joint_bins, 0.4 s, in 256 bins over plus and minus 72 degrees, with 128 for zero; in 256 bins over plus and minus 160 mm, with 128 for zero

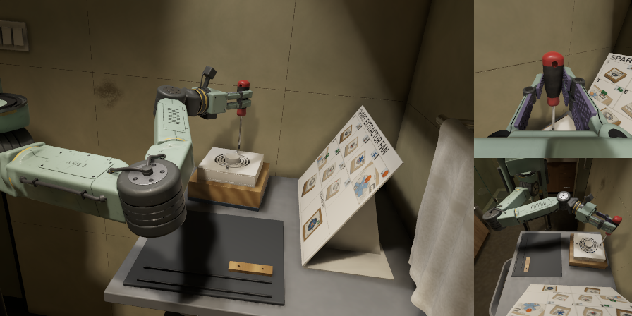R joints 44 91 -79 130 -162 56 78, 768 262 267, 84 54 -7, 54 -84 0, 32. Torso joints 579. Base. Camera 496 -749 522, 24 89 -39, 97 -23 7

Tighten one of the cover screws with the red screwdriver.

126 127 128 129 127 130 128 42 128 128 128 128
